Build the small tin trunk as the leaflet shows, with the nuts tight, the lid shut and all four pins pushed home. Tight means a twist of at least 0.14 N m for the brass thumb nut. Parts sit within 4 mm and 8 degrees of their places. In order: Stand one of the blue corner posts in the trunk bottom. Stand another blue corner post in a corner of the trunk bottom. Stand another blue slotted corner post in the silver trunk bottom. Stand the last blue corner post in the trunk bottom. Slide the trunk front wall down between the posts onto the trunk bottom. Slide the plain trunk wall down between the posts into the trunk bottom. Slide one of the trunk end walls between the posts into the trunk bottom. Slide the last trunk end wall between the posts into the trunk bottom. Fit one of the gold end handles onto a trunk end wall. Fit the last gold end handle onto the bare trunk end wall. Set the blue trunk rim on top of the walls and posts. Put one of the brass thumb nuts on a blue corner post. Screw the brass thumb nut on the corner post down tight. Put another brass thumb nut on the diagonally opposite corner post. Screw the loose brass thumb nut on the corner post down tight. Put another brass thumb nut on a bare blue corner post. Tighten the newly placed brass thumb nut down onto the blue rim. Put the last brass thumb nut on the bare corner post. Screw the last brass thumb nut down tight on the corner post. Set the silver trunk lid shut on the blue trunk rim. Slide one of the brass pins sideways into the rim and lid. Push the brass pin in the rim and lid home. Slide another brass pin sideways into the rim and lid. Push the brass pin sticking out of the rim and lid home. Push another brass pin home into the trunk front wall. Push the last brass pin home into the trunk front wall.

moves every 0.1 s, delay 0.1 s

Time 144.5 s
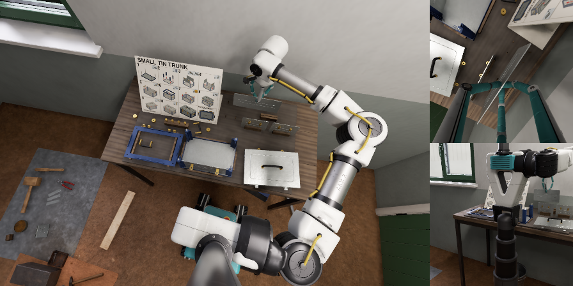C569 R546707386500600500518500598000t500494699i503504699m495504699e601634311

R449473466e487480503
R449473466
R449473467
R450474467
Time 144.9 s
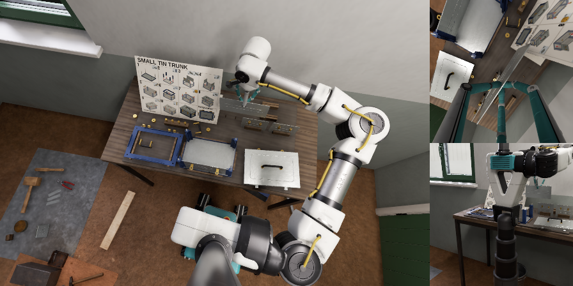C569 R529698374500600500518500598000t500494699i503504700m495504699e596627312

R449477466
R448480465
R450489466
R453498468
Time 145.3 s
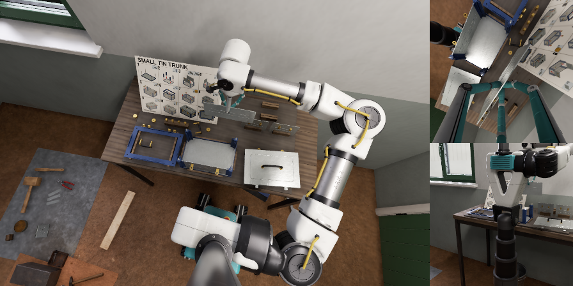C569 R511690363500600500518500598000t500494699i503504700m495504699e589621314

R461512474e480499508
R469523480i481484489
R480532487
R488534492
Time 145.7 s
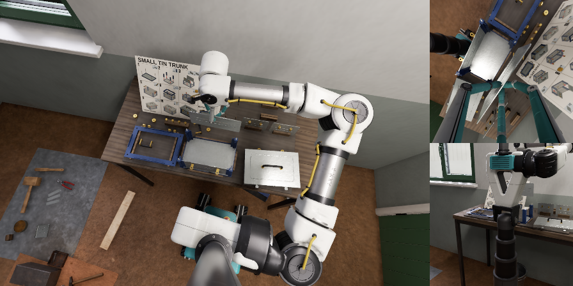C569 R498692353500600500518500598000t500494699i503503700m495504699e582619317

R494530496
R497522498
R498512498
hold
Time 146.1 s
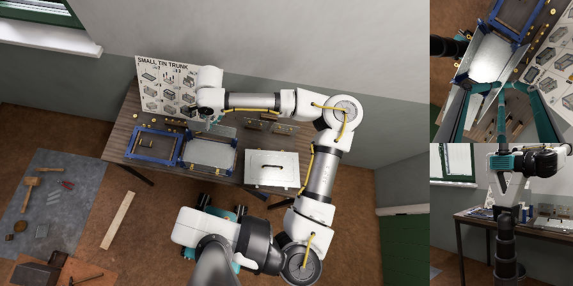C569 R495703351500600500518500598000t500494699i503503700m495503699e581625319

hold
hold
R499499500
hold
hold
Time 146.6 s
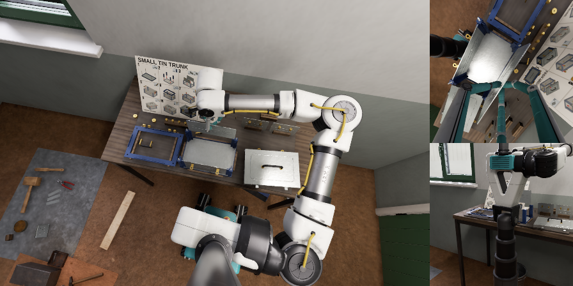C569 R495705351500600500518500598000t500494699i503503700m495503699e581626319

R499499499
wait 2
R499501500501498501500
R499503500501497501500
R499504500
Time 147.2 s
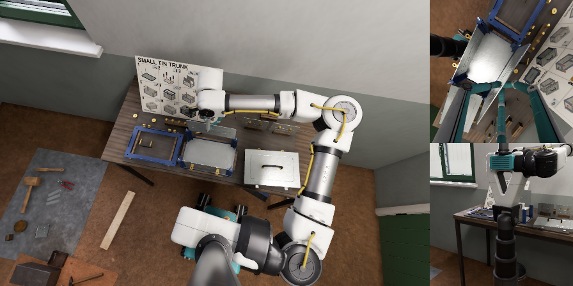C569 R495705351499600500517500598000t500494699i503503700m495503699e581626319

hold
hold
hold
hold
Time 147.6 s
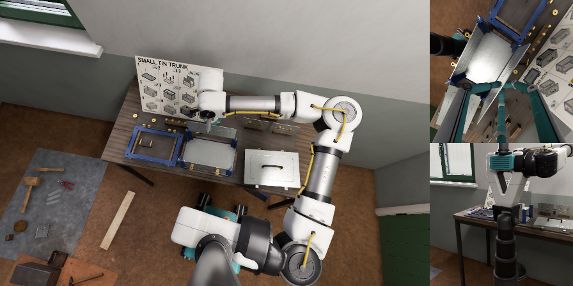C569 R495706351499600501516500599000t500494699i503503700m495503699e582627319

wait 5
R499500499
R499501499
R499502499
R498502499
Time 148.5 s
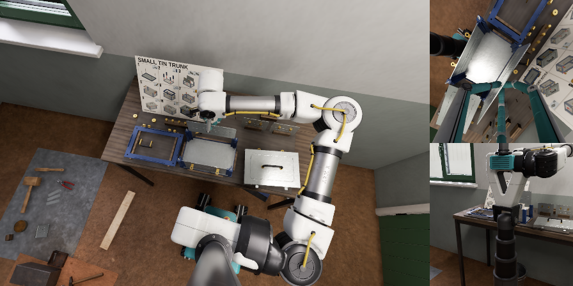C569 R495707351499600501516500599000t500494699i503503700m495503699e582627319

R498502499
R498503499
R499504499
R499506499
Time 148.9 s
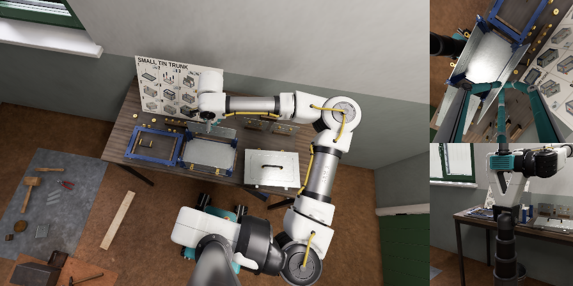C569 R495708351499600501516500599000t500494699i503503700m495503699e582628319

R499506500
R498506500
hold
Ri481483489
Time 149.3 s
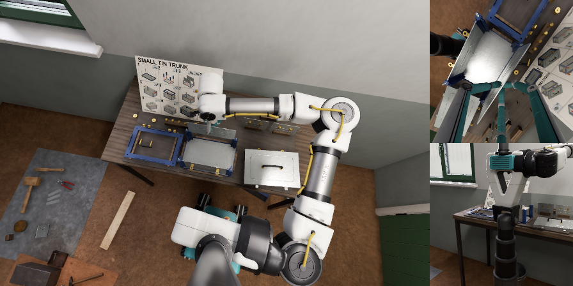C569 R495710351498600501516500599000t500494699i503503700m495503699e582629320

hold
hold
R499509499501500501500
R499520499e504511501
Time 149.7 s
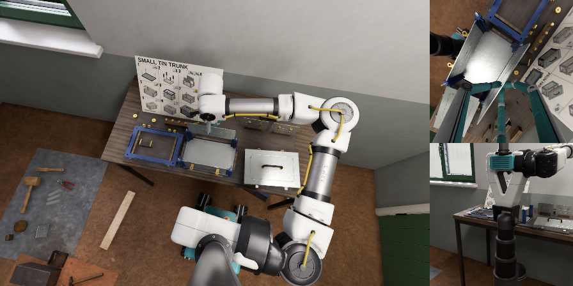C569 R495711351498600501516500599000t500494699i503503700m495503699e582629320

R499535499e502517503
R499541500
R499543499
R499539499
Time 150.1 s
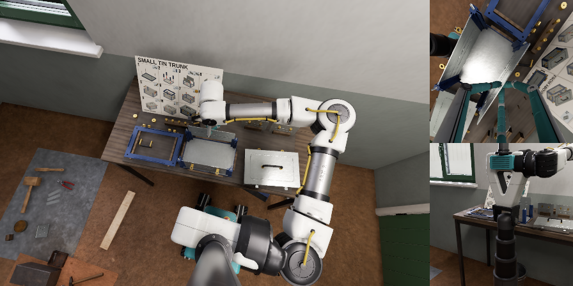C569 R495721351498600501516499599000t500494699i503503700m495503699e582634321

R499530499
R498521499
hold
R498504499
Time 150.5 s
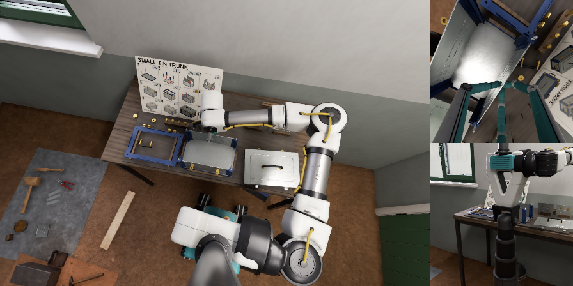C569 R495733351498600501516499599000t500494699i503503700m495503699e582641322

hold
R499499499
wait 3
Rt500508497i490491495m509494496
Rt500500499i500500501m500500501
Rt500499500i501500500m499500500
Rt500499500i501501500m499501500
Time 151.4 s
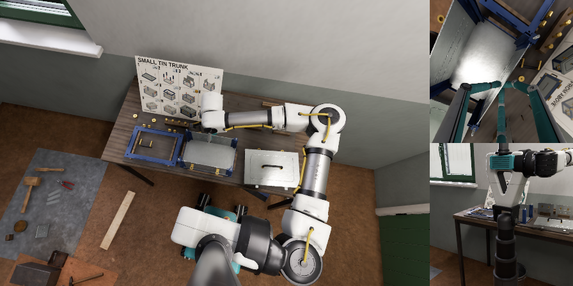C569 R495734351497600502516499599001t500492699i504504700m494504699e582642322

Rt500499500i502501499m499501499
Rt500498499i502501499m498501499
Rt500492500i511505499m493504500
Rt500490501i512505500m490505501
Rt500492501m493504501
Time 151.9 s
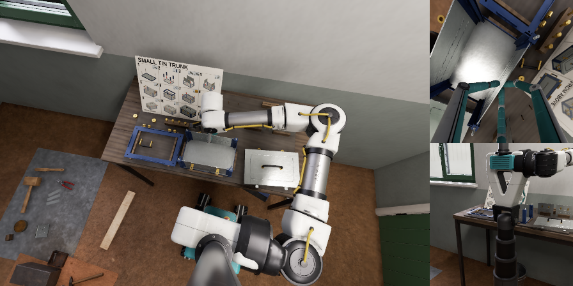C569 R495734351497600501516499599010t500488699i508506699m490506699e582642322

hold
hold
Rm499500500
hold
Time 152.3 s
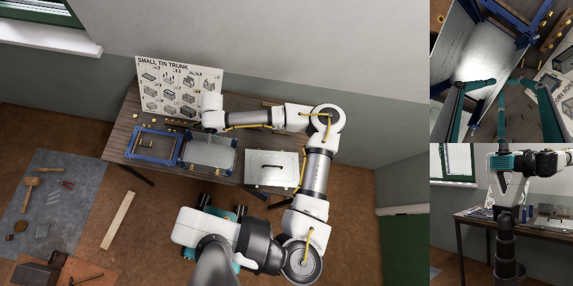C569 R495734351497600501516499599027t500480700i517510700m484510699e582642322

hold
R499490499
R499480499
R501472501
R506473502e507483495
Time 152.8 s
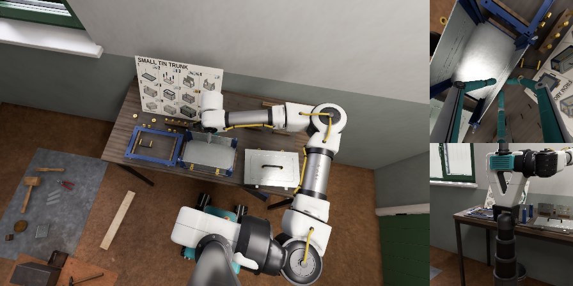C569 R495731351497600502516499599027t500480700i517510700m483510700e582640322

R516478506
R528485510
R540490515499501499500
R549495518
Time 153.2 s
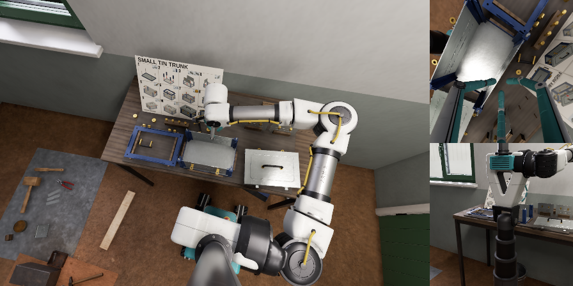C569 R500723353497600502516499599027t500480700i517510700m483510700e586635319

R554497520
R557498521500501499500
R558498521500501499500e532500481
R558498521500501498500
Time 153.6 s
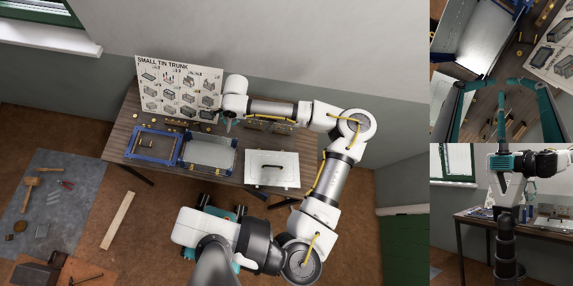C569 R518721360498600501517500599027t500480700i517510700m483510700e598636314

R556498520500501498500
R553499519500501498500
R547501517
R539505515500501499500
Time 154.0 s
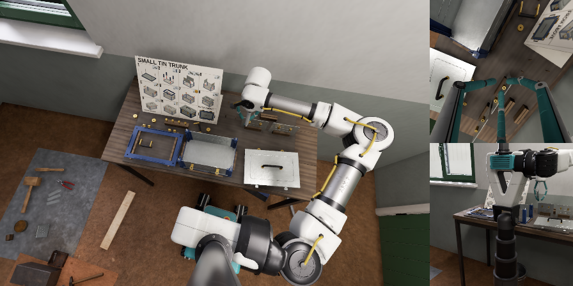C569 R538722368499600500518500598027t500480700i517510700m483510700e607636308

R526509510
R514512505
R504509502
R500505500
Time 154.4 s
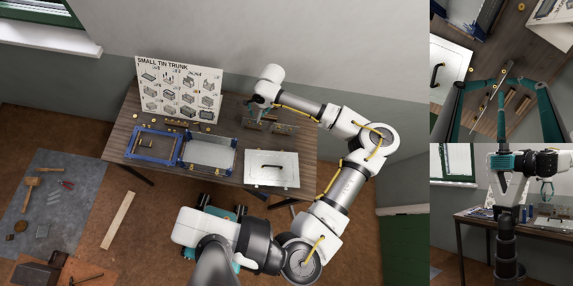C569 R549725372500600500519500598027t500480700i517510700m483510700e611639305

hold
hold
hold
R499509499e500502500
R498519499
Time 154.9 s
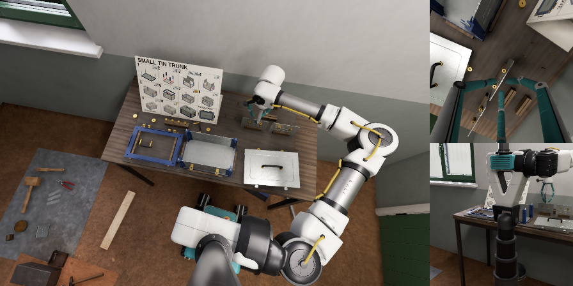C569 R549726372500600500519500598027t500480700i517510700m483510700e611640305

R498525498
R498521499
R499513499
hold
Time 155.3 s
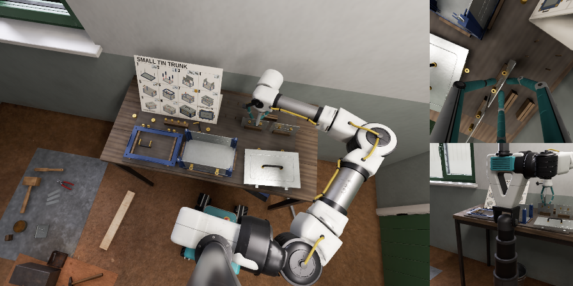C569 R549732372500600500519500598027t500480700i517510700m483510700e610641305

hold
hold
Rt500504500i497498500m503499500
Rt500506500i495497500m504498500
Rt500506500m504498500
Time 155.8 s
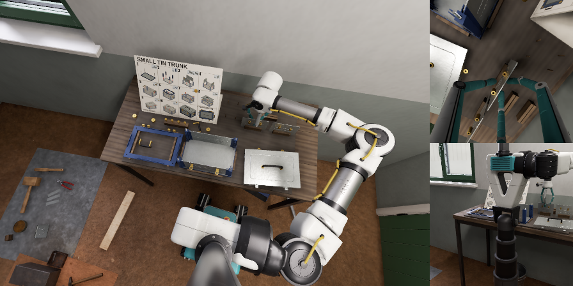C569 R549734372500600500519500598026t500481700i517510700m483510700e610642305

Rt500506500i495497500m504497500
Rt500506500i495497500m504497500
Rt500506500i495497500m504497500
Rt500506500i495497500m504498500
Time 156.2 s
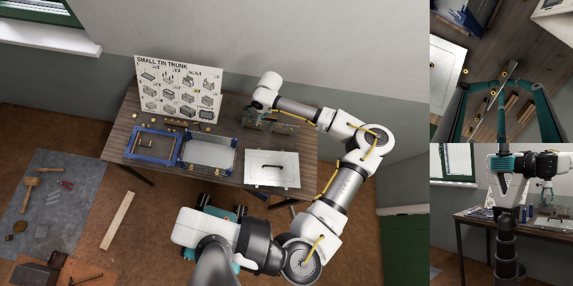C569 R549734372500600500519500598011t500490700i510506700m489506700e610642305

Rt500506500i499499500m505498500
Rt500501500m505497500
Rt500500499m505496499
Rt500504498i498498499m502498499
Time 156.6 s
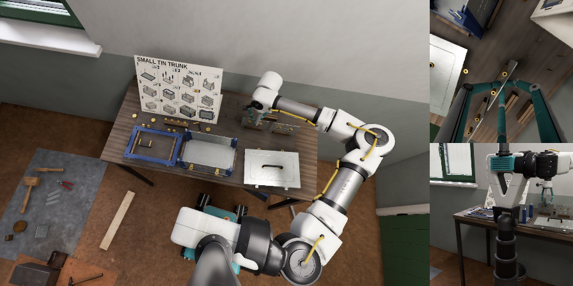C569 R549733372500600500519500598004t500493701i508506700m493506700e610642305

Rt500512496i490494496m507495496
Rt500517494i483489492m515490492
Rt500519492i480486490m520485489
hold
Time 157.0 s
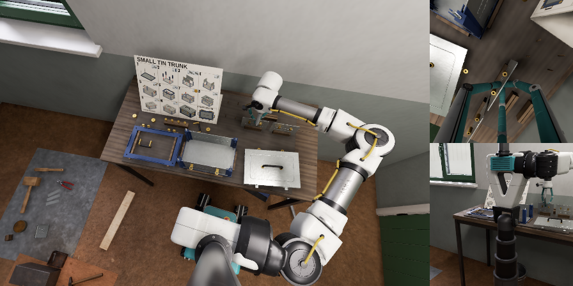C569 R549734372500600500519500598000t500495699i505505699m496505699e610642305

hold
R498489499m518486491e501493499
R498477499
R498462499500499500500
R497454496500497500500
R494446492500493500500e502473493
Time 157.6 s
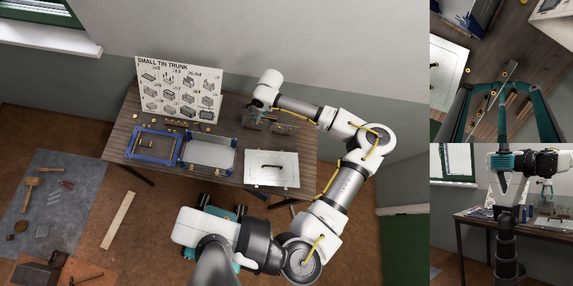C569 R549729372500600500519500598000t500495699i505505699m496505699e611640305

R491443486500490500500e502471492
R487446482500486500500e501472492
R486453479500483500500
R485462478500481500500
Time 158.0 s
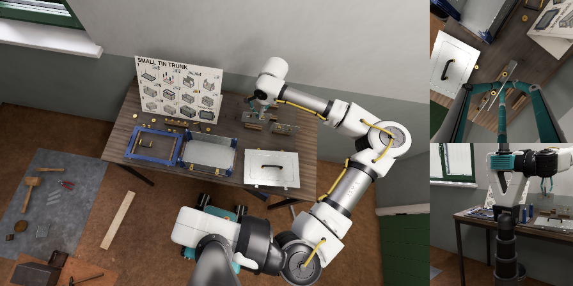C569 R547711369500600501508499600000t500495699i505505699m496505699e611630303

R484466478500479500500
R484471477499479499500i483486491m517485491
R485474478499478499500
R485478479499478499500
